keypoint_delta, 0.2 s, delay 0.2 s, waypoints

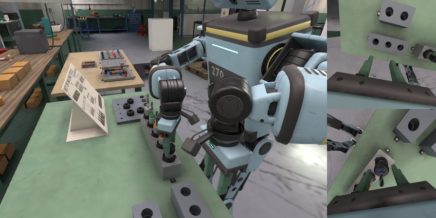R 24 436 533, 0 100 0, -35 0 -94, 55. L 122 355 309, 0 100 0, -31 0 95, 46. Base. Camera 1413, 0 48 88, 100 -1 0

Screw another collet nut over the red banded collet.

R489440509501500502503500502 L500500500500499500501499500 B500500500
